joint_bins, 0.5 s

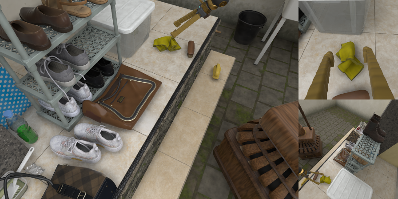R joints -12 47 112 -70 -32 -152, 901 358 146, 35 59 -72, 86 -51 0, 93. Camera -151 866 930, 57 -18 -80, -29 -96 1

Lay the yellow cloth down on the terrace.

136 103 140 99 128 153 177
